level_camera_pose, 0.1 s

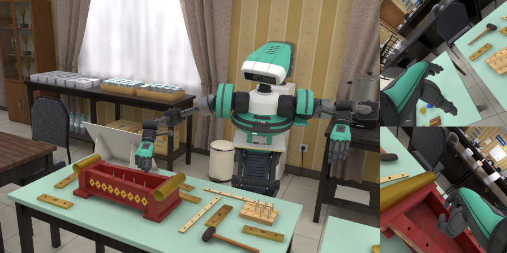R -169 693 1461, 0 100 -7, -15 -7 -99, 7, tips 18 31 106, 18 62 108, 6 43 74, -10 40 65, -22 40 58. L 622 546 1369, 1 100 0, 43 0 90, 96, tips 15 12 123, 21 -106 124, 4 -106 125, -13 -107 122, -28 -104 102. Base. Camera 867, 1 30 95, 100 -4 0
R458673615500600493485493401007t500500500i500500500m500500500r500500500l500500500 L655637592501600500543500590096t500500500i500500500m500500500r500500500l500500500 B500500500

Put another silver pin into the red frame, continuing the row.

R471673614501600493488494401007l501500500
